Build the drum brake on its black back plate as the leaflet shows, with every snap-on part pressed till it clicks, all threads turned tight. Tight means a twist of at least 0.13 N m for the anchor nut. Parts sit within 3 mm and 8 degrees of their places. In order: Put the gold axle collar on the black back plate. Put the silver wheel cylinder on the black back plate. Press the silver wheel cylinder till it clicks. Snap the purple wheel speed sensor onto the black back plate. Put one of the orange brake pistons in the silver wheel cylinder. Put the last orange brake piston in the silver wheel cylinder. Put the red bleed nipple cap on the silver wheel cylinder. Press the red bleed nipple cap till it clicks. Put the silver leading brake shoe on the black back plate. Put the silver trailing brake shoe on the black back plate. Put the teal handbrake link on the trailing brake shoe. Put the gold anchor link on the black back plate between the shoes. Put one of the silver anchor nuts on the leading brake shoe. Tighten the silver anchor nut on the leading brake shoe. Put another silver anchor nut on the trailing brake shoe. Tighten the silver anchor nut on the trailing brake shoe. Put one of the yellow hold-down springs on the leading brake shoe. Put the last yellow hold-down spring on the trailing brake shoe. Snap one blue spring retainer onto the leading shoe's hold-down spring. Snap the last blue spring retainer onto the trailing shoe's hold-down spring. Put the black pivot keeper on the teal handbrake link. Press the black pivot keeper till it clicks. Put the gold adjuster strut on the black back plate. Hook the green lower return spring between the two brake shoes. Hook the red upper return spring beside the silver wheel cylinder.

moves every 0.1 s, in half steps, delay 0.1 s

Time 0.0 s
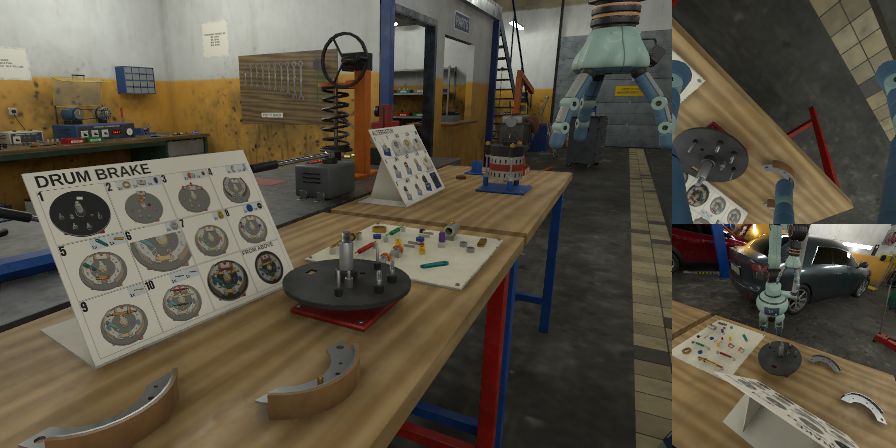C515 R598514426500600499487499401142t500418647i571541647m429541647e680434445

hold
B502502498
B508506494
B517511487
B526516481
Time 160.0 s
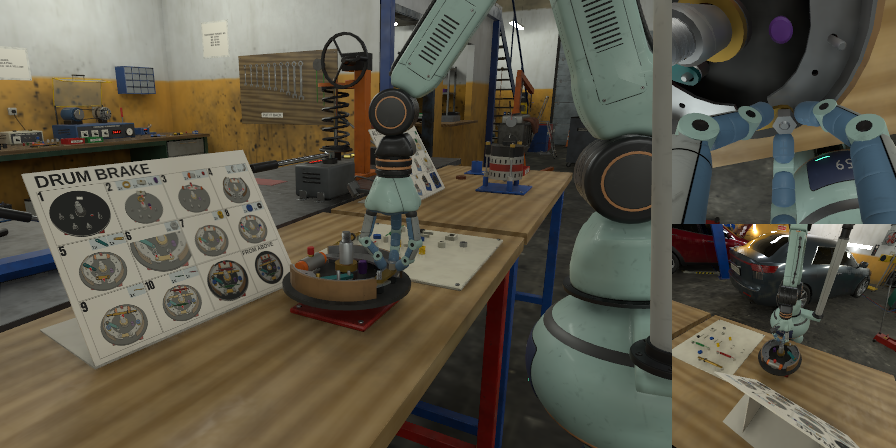C515 R524568444500600500592500540020t500482647i516509647m484509646e577438429

R500494500500390500500
R500494500500386500500
R500494500500386500500
R500496500500386500500
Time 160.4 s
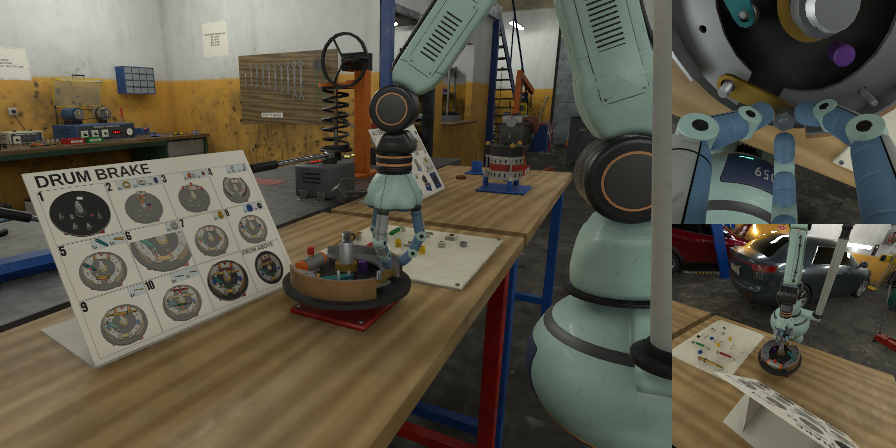C515 R524566444500600500529500596020t500482647i516509647m485509646e579438429

R500498500498388499500
R500498500500386497500
R500500500500386500500
R500500500500386500500
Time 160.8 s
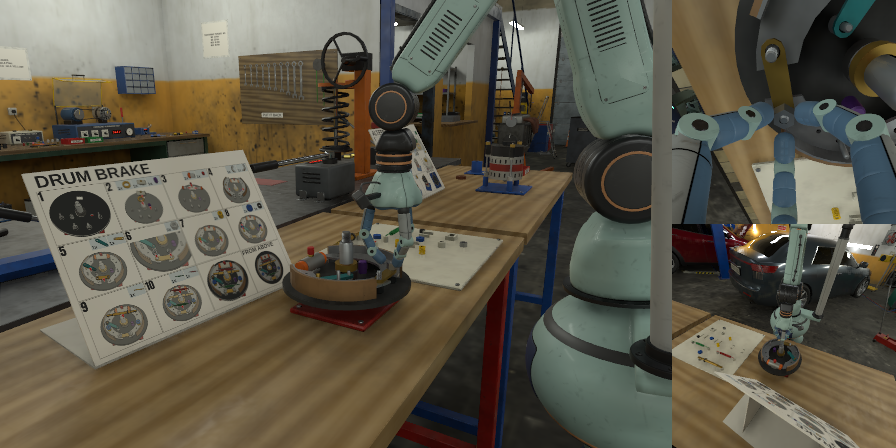C515 R524566444500600500446500584020t500482647i516509647m485509646e579438429

R500500500500386500500
R500500500500386500500
R500500500500388500500
R500500500500384500500
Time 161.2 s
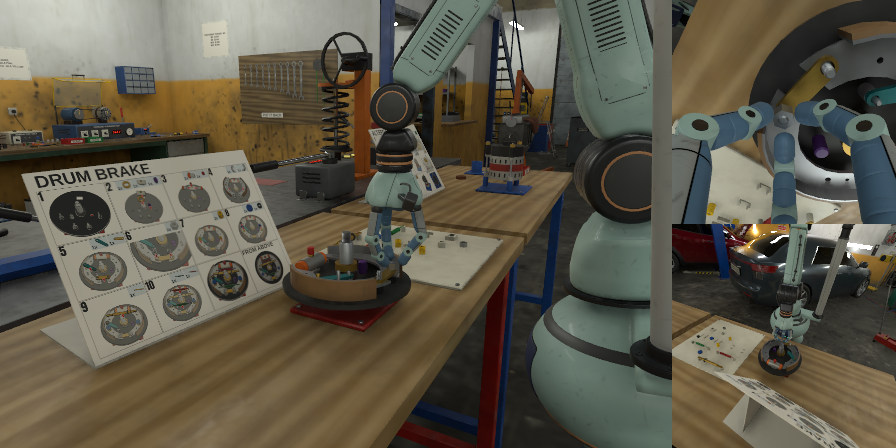C515 R524566444499600500401499513020t500482647i516509647m485509646e579438429

R500500500501386498500
R500500500501386498500
R500500500498386499500
R500500500498386499500
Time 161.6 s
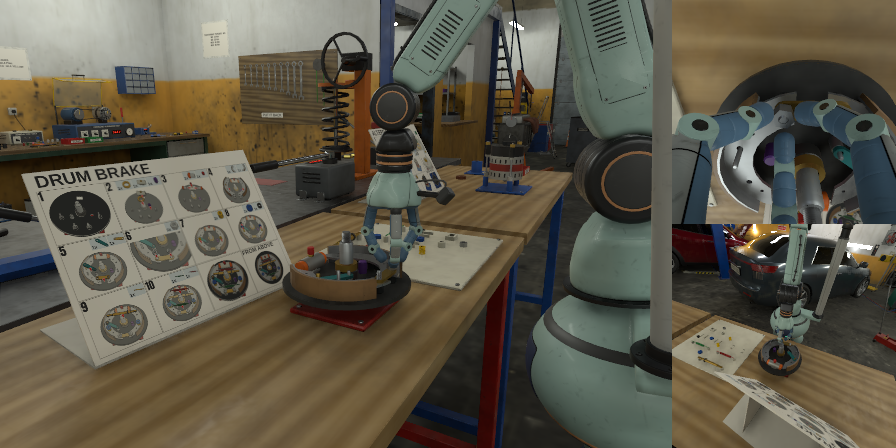C515 R524566444500600500426500432020t500482647i516509647m485509646e579438429

R499502502500386500500
R500504500500386500500
R500506500500386500500
R500506500500386500500
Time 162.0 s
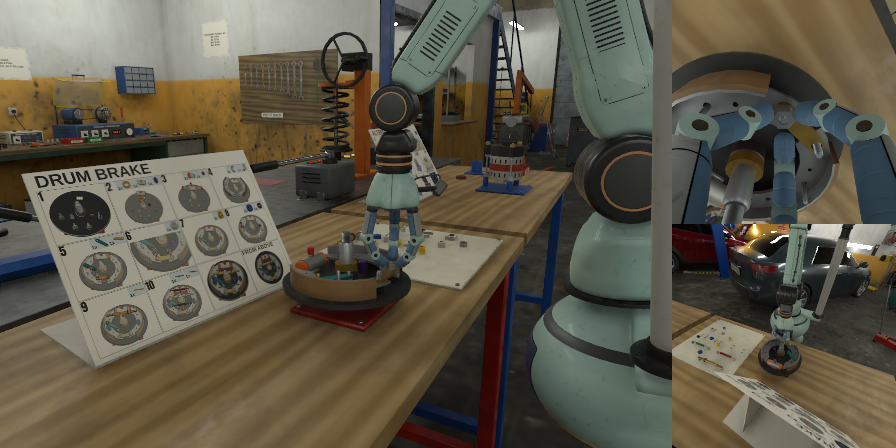C515 R524567444500600500504500400020t500482647i516509647m485509646e578438429

R500506500500386500500
R500506500500394500500
R500504500500432500500
hold
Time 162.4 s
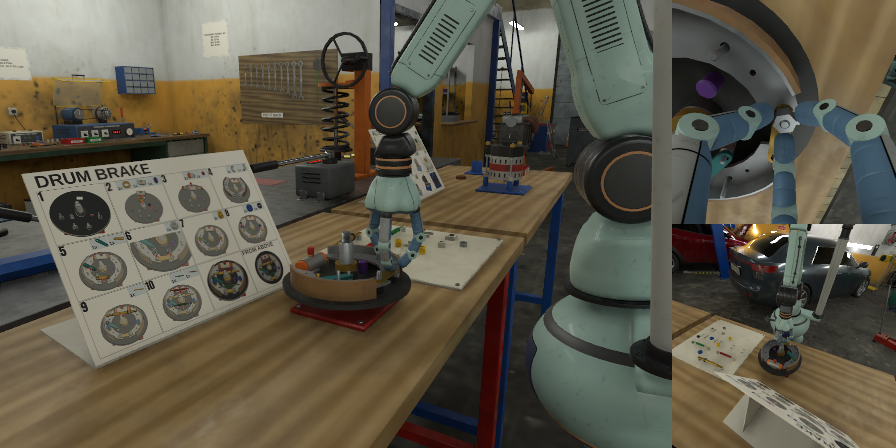C515 R524568444500600500569500428020t500482647i516509647m485509646e577439429

hold
hold
Rt500505500i495497500m504497500
hold
Rt500505500i495497500
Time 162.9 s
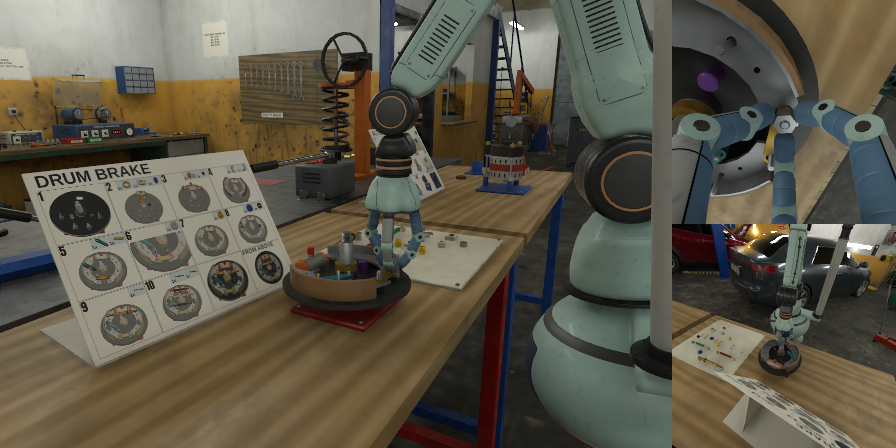C515 R524568444500600500570500428015t500485647i514508647m487508647e577438429

Rt500501500i498499499m501500500
Rt500508495i488493493m510494494
Rt500516491i479488486m520489487
Rt500522487i473484480m526485481
Rt500520488m524486482
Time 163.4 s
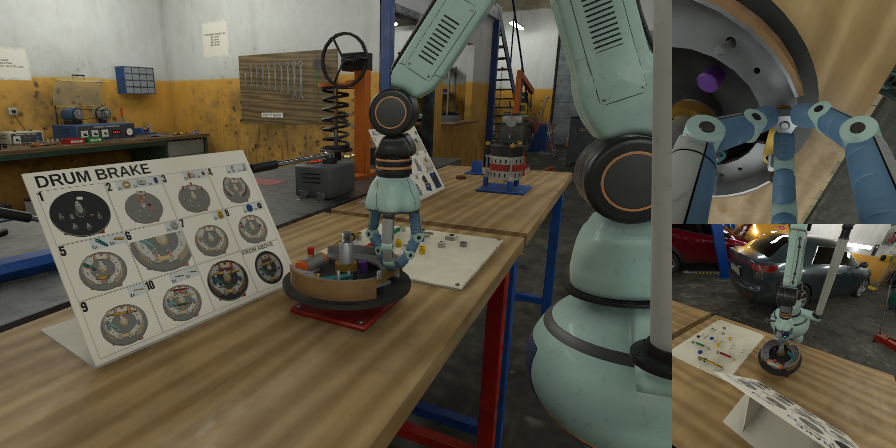C515 R524568444500600500570500428011t500487646i512507647m489507646e577439429

R500498500502526501500t500515492i480489487m517489488
R500498500502572501500t500514493i480489488m517490490
R500500500500604500500
R500500500500612500500t500515492i479489486m518489488
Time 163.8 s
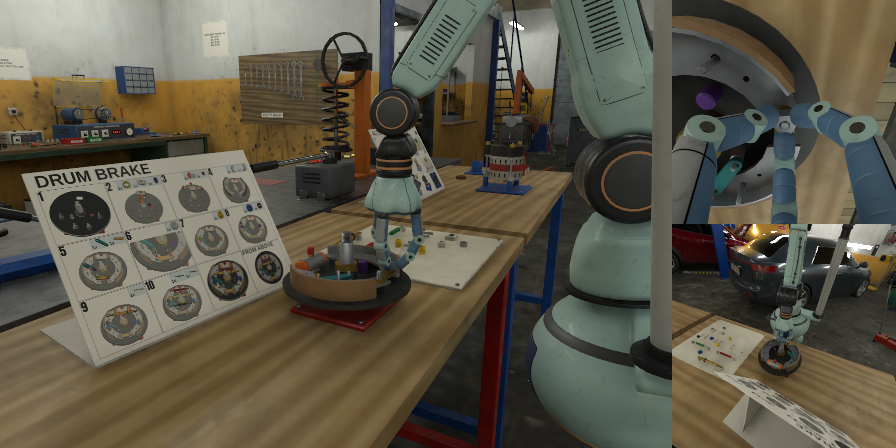C515 R524568444500600500529500404011t500487646i512507647m489507646e577439429

R500500500500612500500t500517490i477487484m520487485
R500500500500612500500t500519489i475486482m523486483
R500500500500616500500t500520488i474485481m524486483
R500500500499616502500
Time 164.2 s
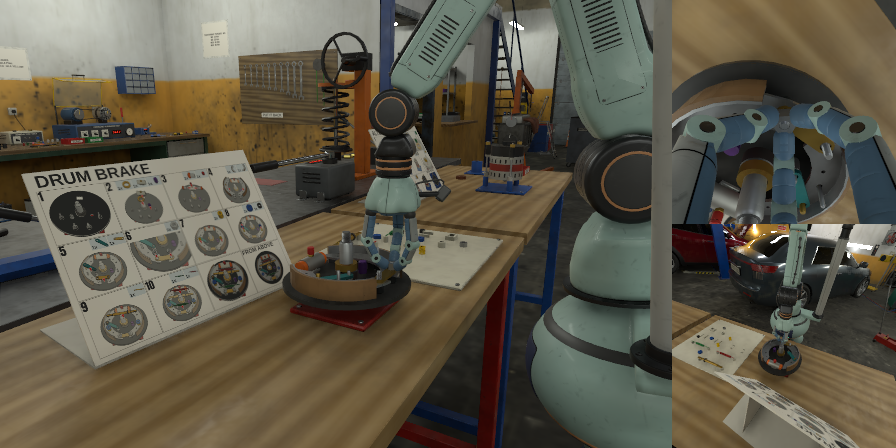C515 R524568445500600500447500416011t500487646i512507646m489507646e577439429

R500498500500614503500
R500498500500616500500
R498500499500616500500
R498500499500614500500
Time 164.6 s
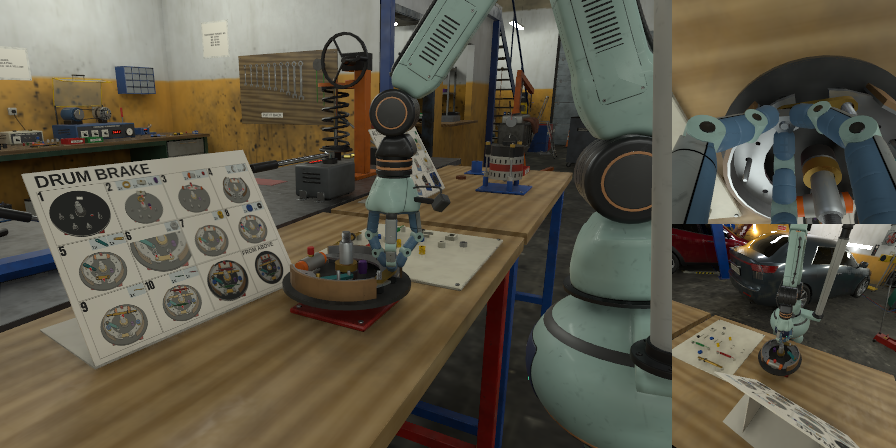C515 R524568445500600500401500488011t500487646i512506646m489507646e577439430

R498498499500612500500
R498500499500616500500
R498500499502616501500
R498498499502614501500
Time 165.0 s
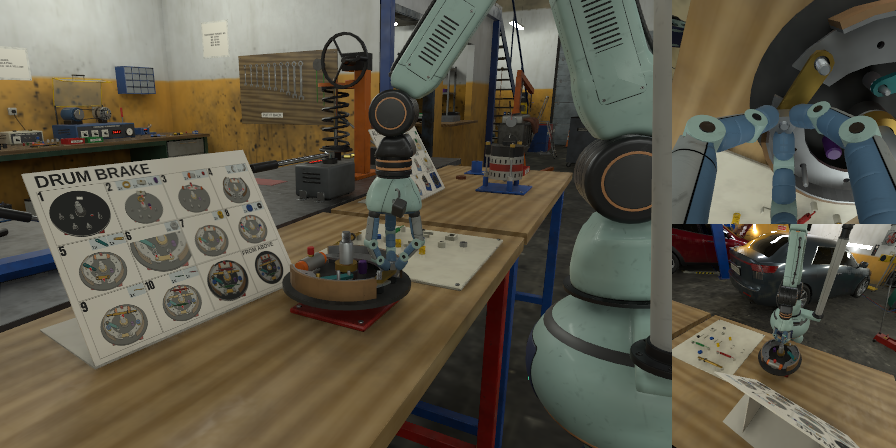C515 R524568444500600500427500568011t500487646i512507646m489507646e577439429

R498500499500614503500
R500500500499614502500
R500500500499612502500
R498500499500616500500
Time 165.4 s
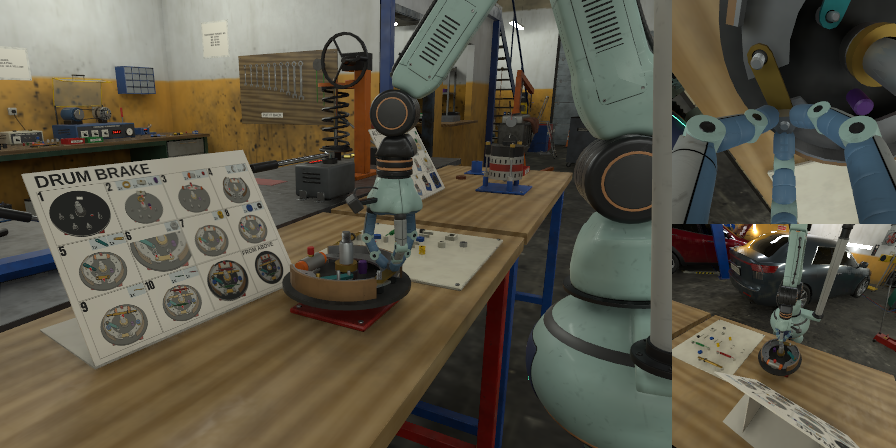C515 R524568444500600500504500600011t500487646i512507646m489507646e577439429

R500500500500616500500
R499500502500616500500
R500500500500612500500
R500500500502612501500
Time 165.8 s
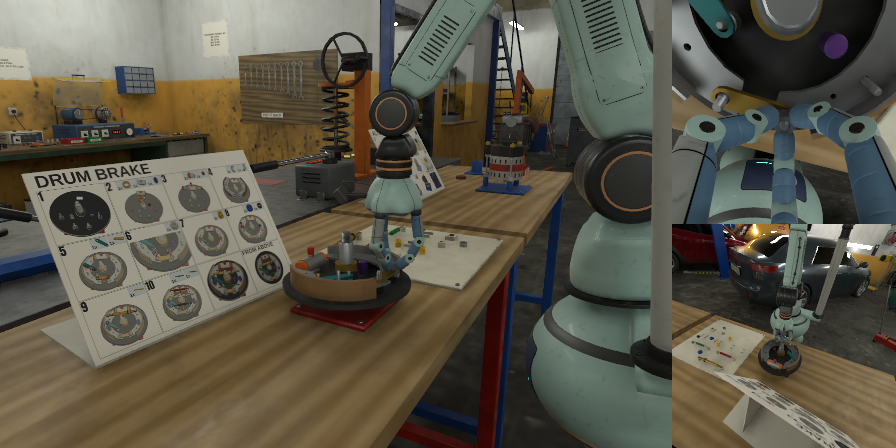C515 R524568444500600500572500569011t500487646i512507646m489507646e577439430

R500500500502588501500t500510495i486492492m513492492
R500500500500544500500t500501500i499500500m501500500
Rt500498500i502501500m498501500
Rt500497500i502501500m497502500
